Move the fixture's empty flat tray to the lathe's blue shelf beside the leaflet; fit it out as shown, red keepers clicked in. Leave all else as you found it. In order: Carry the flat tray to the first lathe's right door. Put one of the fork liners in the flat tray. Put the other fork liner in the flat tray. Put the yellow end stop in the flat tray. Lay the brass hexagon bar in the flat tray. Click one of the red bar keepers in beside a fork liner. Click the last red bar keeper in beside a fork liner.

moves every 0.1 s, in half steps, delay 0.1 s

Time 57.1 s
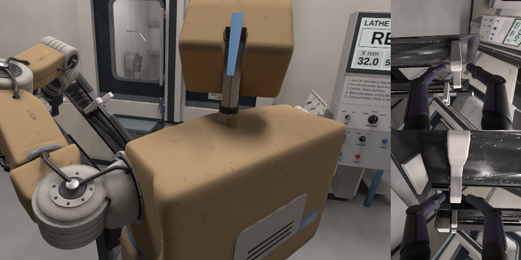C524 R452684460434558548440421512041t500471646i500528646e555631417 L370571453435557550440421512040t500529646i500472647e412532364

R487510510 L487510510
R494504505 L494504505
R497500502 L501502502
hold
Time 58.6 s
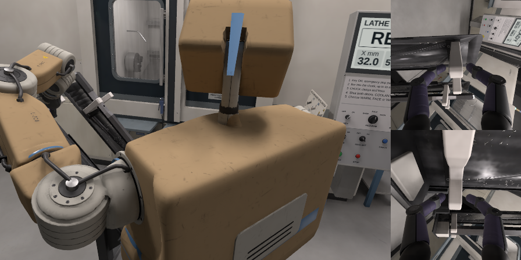C524 R449687462434558548440421512041t500471646i500528646e549628418 L367573455435557551440421512040t500529646i500472647e412535366

Rt500505500i500495500 L502500499t500496500i500505500
R500498500t500505500i500495500 L502498499t500496500i500505500
R500498500t500504500i500495500 L502498499t500496500i500505500
R500498500t500504500i500495500 L502498499t500496500i500505500
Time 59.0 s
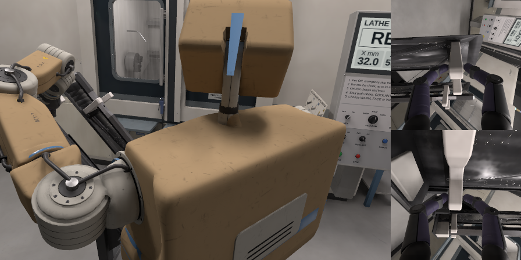C524 R448687462434558548440421512027t500478646i500522646e548628418 L366574456435557551440421512028t500523646i500478647e412535366

R500498500t500499500i500495500 L502498499t500496501i500505500
Rt500499500i500498500 L503498500t500496501i500501500
Rt500510497i500487495 Lt500493497i500513495
Rt500520493i500474488 L504498499t500483492i500527487
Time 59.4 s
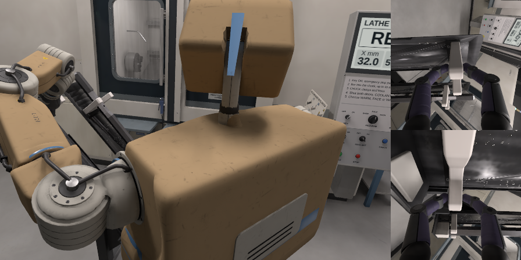C524 R448687463434558548440421512024t500478646i500519647e548628418 L366574456435557551440421512023t500520647i500481647e412535367

R503496500t500526488i500465480 Lt500476488i500537480
R504494499 L506494498i500535481
R506490498t500525488i500465481 L508490497t500476488i500535481
R509486498 L512486496
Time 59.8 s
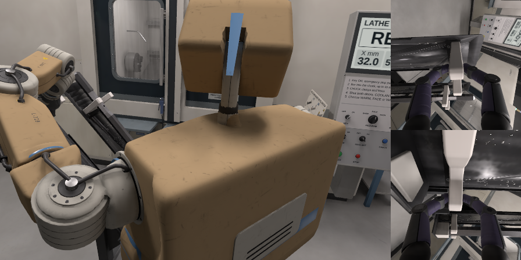C524 R448688463434558547440421512019t500481645i500517646e548628418 L366574456435557551440421512019t500519645i500483646e412535367

R513478498 L516476495
R519468496 L522468493
R524458495 L524462489
R530456497502498499500 L526458485502498499500
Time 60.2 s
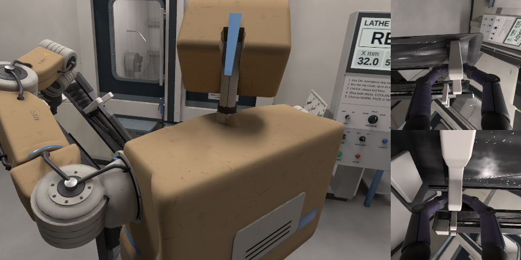C524 R451684462434558547439421512019t500480646i500516646e552629418 L369571456436557551440421512019t500518645i500482646e413533366

R544448502502496496500 L528464481504496495500
R558446507504492492500 L529476476503492490500
R572444513504488489500 L531488464503488488500e506486495
R584442519504486485500e578496541 L535498456504486485500e503482488
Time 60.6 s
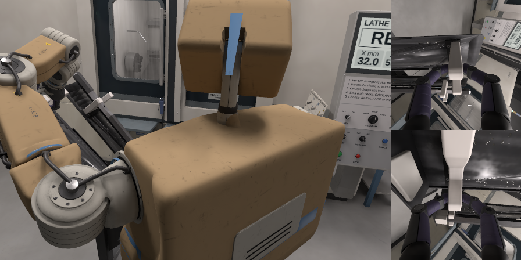C524 R461675463435561545435425508019t500480646i500516646e563631421 L374566452437560549435425508019t500518645i500482646e414529365

R590438523504484482500e576488541 L536504451504484482500e501478484
R587436523506484481500e564486532 L536508448504482479500e501476482
R578438524507484482500e544490519 L533514448504482479500e500480480
R569442526505484484500e518496507 L530518450504484482500e498482481
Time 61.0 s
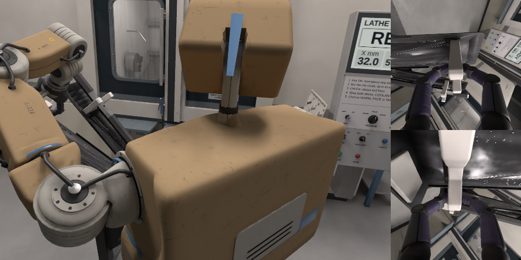C524 R480664467439569540425434498019t500480646i500515646e580630428 L380568441440567544425434498019t500518645i500482646e413525360

R564444525505484484500t500527487i500468482 L530520453504484482500e497484480
R556448521505484484500e463492528 L528522454504486482500e497486482
R551448525505484484500e465466576 L528524454503486480500e496488481
R545446527504484482500e501414642 L531528454503484480500e497490480
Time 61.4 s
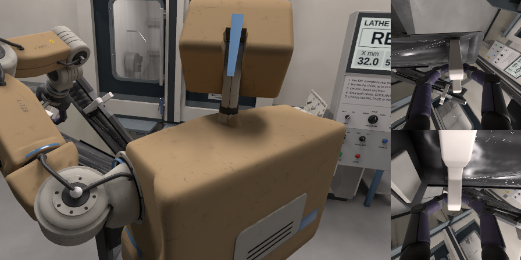C524 R493654471443574536418444486019t500479646i500515646e581629430 L386574432445573539418445487019t500519645i500483646e412521354

R543450528503486480500i500468481e529372663 L531532454503484480500e497492480
R548452531503486478500e532356640 L535536454503484480500e496490478
R548446531502482476500e521358609 L538544447503482478500e495488474
R542442533504480475500e510366580 L537552442505480476500e497486470
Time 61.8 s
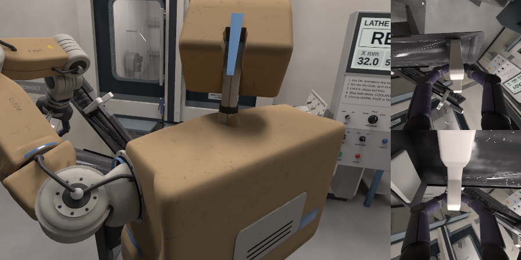C524 R502646477451581532413457475019t500478646i500514646e586607458 L392582422451580535413457475019t500520645i500484646e410518349

R534442535505480474500e499378558 L535558439506480475500e494490469
R524446535505480476500e488394541 L534560442505480474500e484506475
R512450536505480476500e478404531 L533566443505480474500e472524479
R504454535506480475500e465414524 L532570446505480474500e467534482
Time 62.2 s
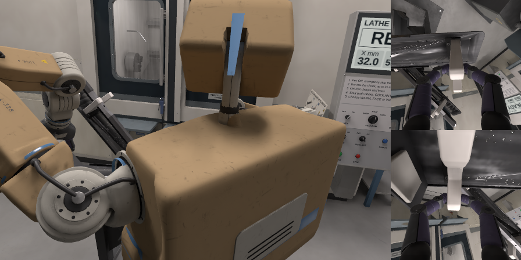C524 R509637484462588528412474460019t500478646i500514646e587582471 L399596410461586532412474461019t500520645i500484646e408517342

R494454535506480475500e452422519 L532572446505480474500
R488460531505482476500e447432512 L530570450505480476500
R483464528506482478500e448440507 L528566454504482479500
R484470522505486484500e451452501 L524550465504486482500e470546490
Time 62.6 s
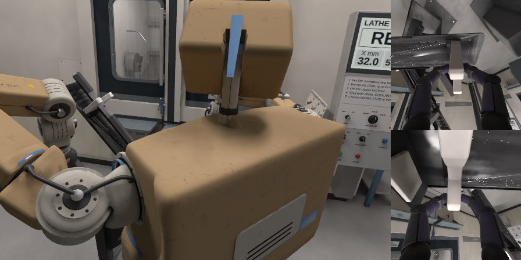C524 R509631492474593527415492447019t500479646i500514646e579567475 L405613400472591530416492447019t500520645i500484646e401525337

R486478515504490489500e462466499 L518536474502490486500e478538491
R493484508502494493500e473480500 L511520482501494492500e491522494
R497486502e484488499 L507504490e497506500
R502490499502500499500e490494500 Le500502503
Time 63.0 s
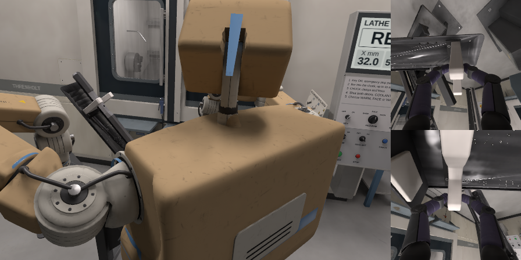C524 R506628495480594527419499441019t500479646i500515646e572559475 L408621396478593530419500441019t500519645i500484646e396532335

Rt500526488i500466480e496498501
hold
hold
hold
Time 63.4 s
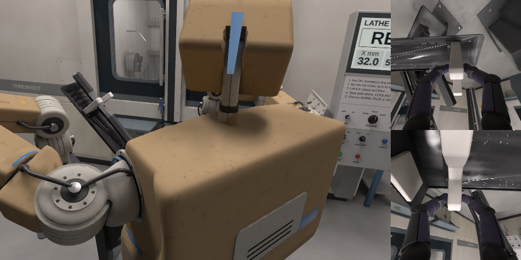C524 R506628495480594527419500441019t500479646i500515646e572559475 L408621395478593530419500441019t500519645i500484646e396532335

B500492495
B500480488
B499467481
B498456475
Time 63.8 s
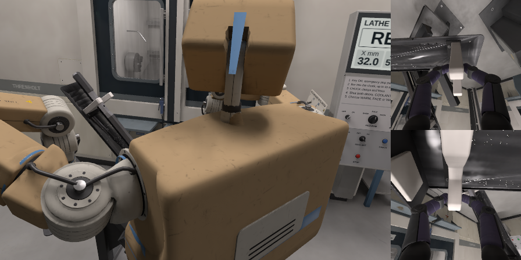C524 R513628498481594528418500443019t500480646i500515646e577559476 L413621401479593531418500443019t500520645i500484646e399532340

B498446470
B498440466
B498437464
B498439464
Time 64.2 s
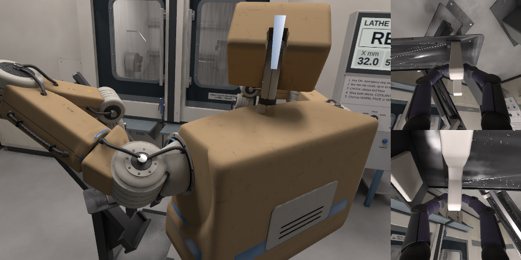C524 R547628512483594529413500451019t500479646i500515646e606559483 L438621424482593532413500451019t500519645i500484646e417532363

B498441466
B498446469
B498457475
B499468482
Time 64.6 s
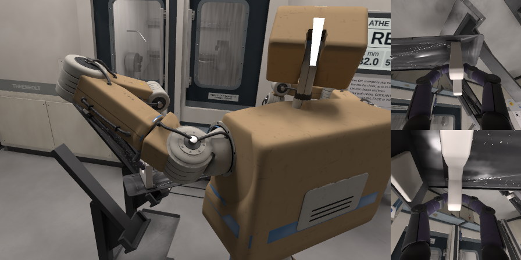C524 R582628522486594531408500460019t500479646i500515646e638559488 L466621445485593534408500460019t500519645i500483646e438532386

B500483490
hold
B502498499
L500492497 B505498500
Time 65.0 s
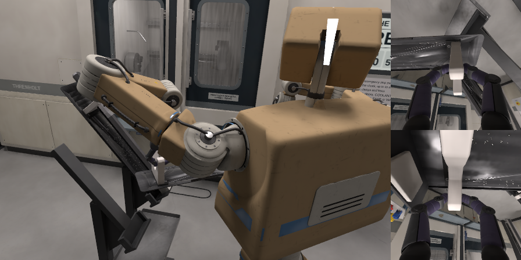C524 R591628523487594531408500462019t500479646i500515646e649559489 L472621450486593534407500462019t500519645i500484646e446532393

L507490502500500500500 B508497500
B511495499
R503492498 L503492498 B513494499
B516493498
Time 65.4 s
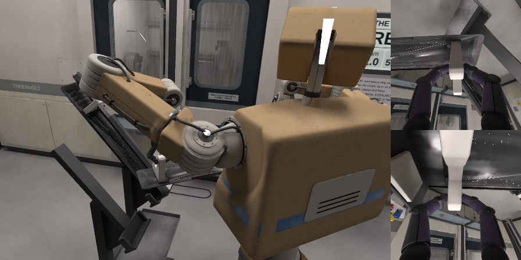C524 R592628528487594531407500462019t500479646i500515646e650559492 L473621455486593534407500462019t500519645i500484646e447532398

B519491498
B522489497
B524488497
B527487497
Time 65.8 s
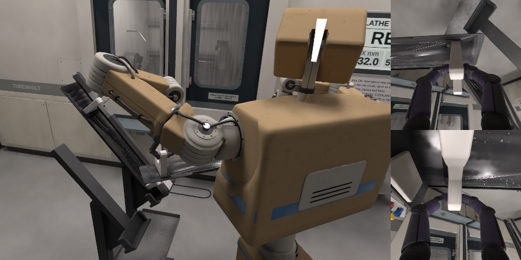C524 R593628537488594531407500463019t500479646i500515646e652559500 L474621464487593535407500463019t500519645i500484646e447532407

B530486496
B531485496
B533484496
B536483495
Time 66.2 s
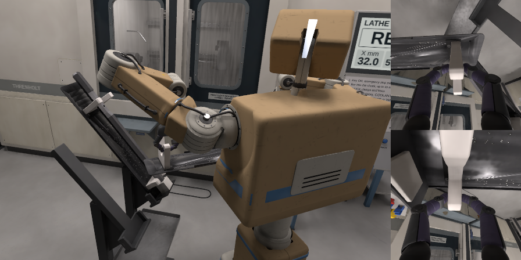C524 R595628551488594531407500464019t500479646i500515646e654559513 L476621479487593535407500464019t500519645i500484646e448532422

B537482495
B539481495
B540481495
B542480494
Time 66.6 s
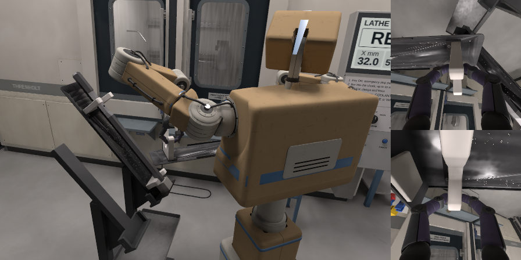C524 R599628569488594532406500465019t500479646i500515646e656559529 L478621499487593535406500465019t500519645i500484646e450532442

B543479494
B545478494
B545478494
B546477494
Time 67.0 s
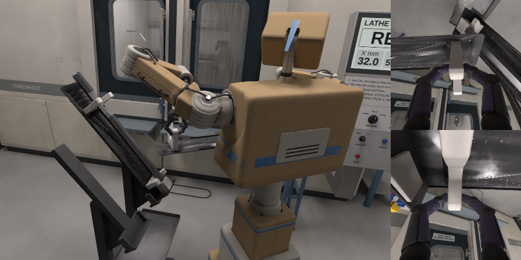C524 R604628589489594532406500467019t500479646i500515646e660559548 L481621521488593535406500467019t500519645i500484646e452532464

B546477494
B547477494
B548477494
B548477494
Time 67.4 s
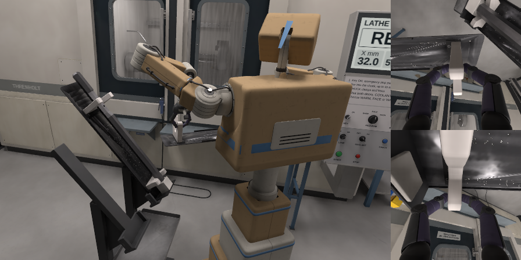C524 R609628610489594532405500469019t500479646i500515646e665559568 L485621545489593535405500469019t500519645i500484646e455532488

B547477494
B549476494
B548477494
B546478494
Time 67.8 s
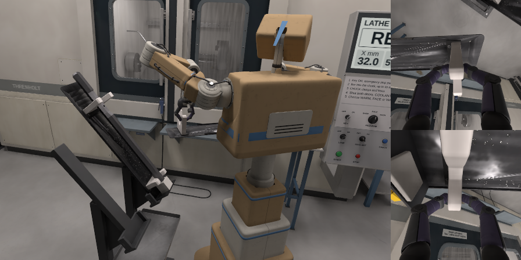C524 R614628632490594532404500471019t500479646i500515646e669559590 L490621570489593535404500471019t500519645i500484646e458532513

B545477494
B544478494
B544479494
B542480494
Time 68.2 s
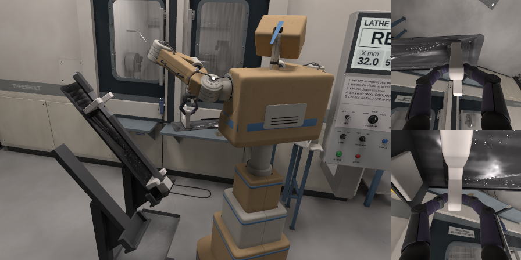C524 R620628653490594532404500472019t500479646i500515646e674559610 L494621593490593536404500472019t500519645i500484646e462532537

B541480495
B540481495
B538481495
B536482495
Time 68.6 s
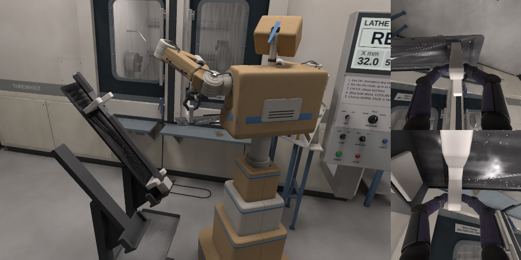C524 R625628672491594532403500474019t500479646i500515646e679559627 L499621613490593536403500474019t500519645i500484646e465532558

B534483496
B532485496
B529486496
B528487496
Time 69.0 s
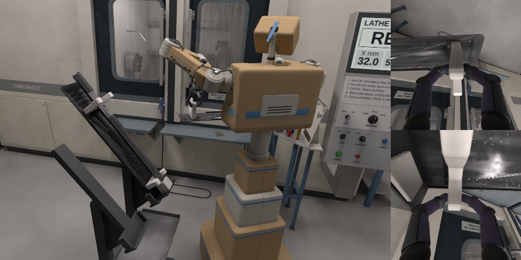C524 R630628687491594533403500475019t500479646i500515646e683559642 L503621630491593536403500475019t500519645i500484646e469532576

B525488497
B522489497
B520490497
Lt500475488i500534482 B517492498
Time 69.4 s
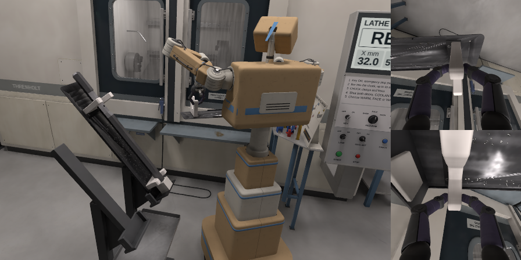C524 R634628698492594533403500476019t500479646i500515646e687559653 L506621642491593536403500476019t500519645i500484646e471532589

B514493499
L499494496 B512494499
B509495499
B506497499
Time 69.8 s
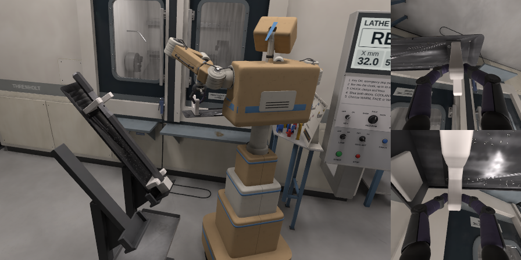C524 R635628704492594533403500476019t500479646i500515646e688559660 L507621649491593536403500476019t500519645i500483646e473532597

hold
B503502497
B507506491
B514512483
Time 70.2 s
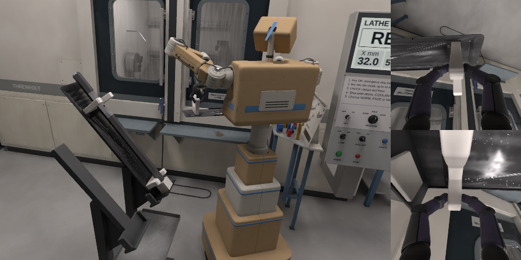C524 R636628705492594533403500477019t500479646i500515646e689559661 L508621651492593536403500477019t500519645i500483646e473532599

B521518475
B527524467
B533528460
B537532455
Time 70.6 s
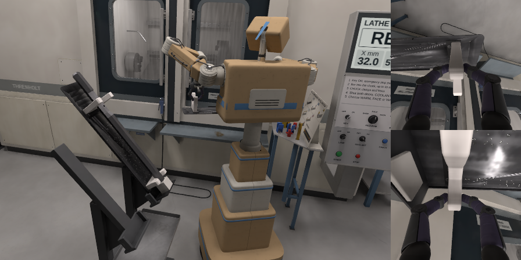C524 R637628709495594533401500485019t500479646i500515646e686559661 L504621666495593537401500485019t500519645i500483646e466532615

B540534452
B543535449
B543535449
B543535450
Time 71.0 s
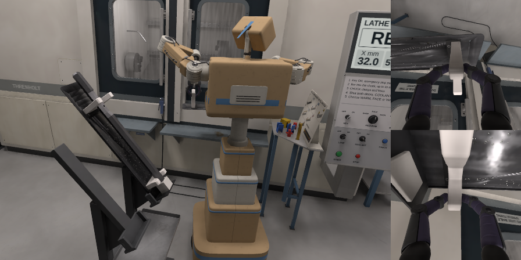C524 R638628716500594534400500500019t500479646i500515646e680559661 L501621692500593537400500500019t500519645i500483646e457532646

B541534452
B537531456
B530526463
Rt500526489i500465479 B526522469
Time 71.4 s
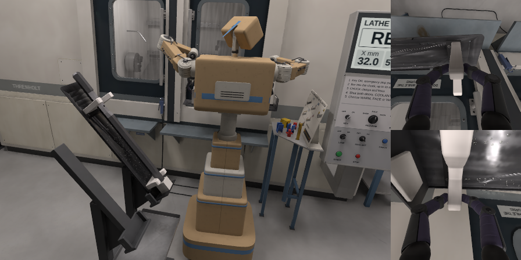C524 R640628722505594533401500513019t500479646i500515646e675559662 L501621717505593537401500513019t500519645i500483646e451532678

B518516478
B511510486
hold
hold
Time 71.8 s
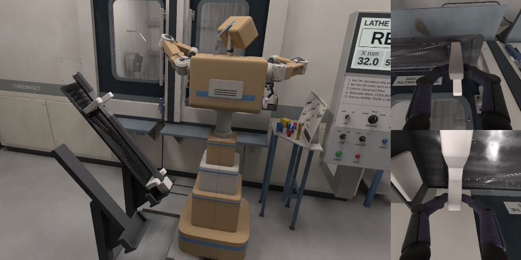C524 R642628725507594533402500519019t500479646i500515646e672559662 L502621728507593536402500519019t500519645i500483646e450532695

R501494494 L501494494
R495506496e495502506 L496506498
R487524500e490502510 L487524502
R477550502e483500518 L476552505
